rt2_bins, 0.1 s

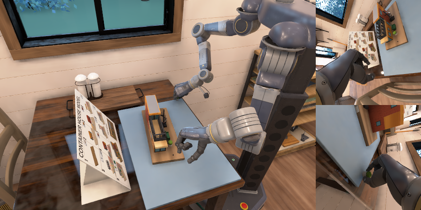R 395 -181 36, 29 -46 -84, 85 53 0, 8, tips 15 30 124, 15 61 125, 7 44 64, -10 41 57, -21 41 52. L 365 439 245, 32 25 -91, -70 71 -5, 19, tips 15 -23 124, 16 -71 125, 7 -43 74, -10 -40 66, -22 -39 60. Base. Camera 413 890 787, 8 -79 -61, -99 -10 1

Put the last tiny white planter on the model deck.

0 128 128 134 128 128 128 255 128 128 128 128 128 128 128 128 128 128 128 128 128 128 128 128 128 128 128 128 128 205 128 128 128 128 128 128 128 128 128 128 128 128 128 128 128 128 128 128
